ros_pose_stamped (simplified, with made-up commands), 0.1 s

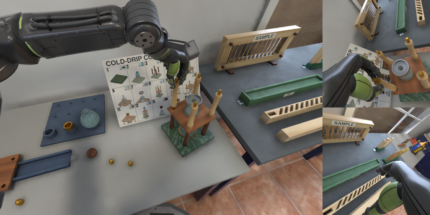R 521 -523 1091, -1 0 -100, 76 -64 0, 96, tips 15 -12 123, 21 106 124, 4 106 125, -13 107 122, -28 104 102. L 470 -39 1001, 0 -2 -100, -78 63 -1, 13, tips 15 -33 124, 24 -61 125, 6 -62 125, -10 -43 56, -22 -42 51. Base. Camera 101 0 1301, 66 2 -75, 2 -100 0
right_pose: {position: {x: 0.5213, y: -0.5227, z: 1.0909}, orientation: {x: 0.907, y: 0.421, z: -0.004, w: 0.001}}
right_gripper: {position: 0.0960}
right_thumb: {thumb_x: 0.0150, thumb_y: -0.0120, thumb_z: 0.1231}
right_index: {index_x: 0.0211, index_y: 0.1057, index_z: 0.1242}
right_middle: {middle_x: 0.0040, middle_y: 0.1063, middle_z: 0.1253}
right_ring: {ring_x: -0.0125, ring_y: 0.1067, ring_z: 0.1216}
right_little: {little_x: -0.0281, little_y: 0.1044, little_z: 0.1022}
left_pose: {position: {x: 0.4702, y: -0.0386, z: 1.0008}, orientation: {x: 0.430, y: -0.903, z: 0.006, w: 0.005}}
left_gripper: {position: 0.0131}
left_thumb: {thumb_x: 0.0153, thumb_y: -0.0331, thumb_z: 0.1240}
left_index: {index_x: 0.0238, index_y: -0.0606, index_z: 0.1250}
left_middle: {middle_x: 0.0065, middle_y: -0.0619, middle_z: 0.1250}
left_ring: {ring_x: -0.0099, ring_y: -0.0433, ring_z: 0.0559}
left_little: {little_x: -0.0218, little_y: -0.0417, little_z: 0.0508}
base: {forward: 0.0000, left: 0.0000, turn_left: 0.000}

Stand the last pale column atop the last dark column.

right_pose: {position: {x: 0.5213, y: -0.5230, z: 1.0910}, orientation: {x: 0.907, y: 0.421, z: -0.004, w: 0.000}}
right_thumb: {thumb_x: 0.0149, thumb_y: -0.0120, thumb_z: 0.1231}
left_pose: {position: {x: 0.4701, y: -0.0387, z: 0.9907}, orientation: {x: 0.430, y: -0.903, z: 0.006, w: 0.007}}
left_gripper: {position: 0.0004}
left_thumb: {thumb_x: 0.0164, thumb_y: -0.0447, thumb_z: 0.1207}
left_index: {index_x: 0.0225, index_y: -0.0547, index_z: 0.1232}
left_middle: {middle_x: 0.0063, middle_y: -0.0568, middle_z: 0.1230}
left_ring: {ring_x: -0.0100, ring_y: -0.0436, ring_z: 0.0558}
left_little: {little_x: -0.0213, little_y: -0.0413, little_z: 0.0514}
base: {forward: -0.0002, left: -0.0001, turn_left: 0.000}
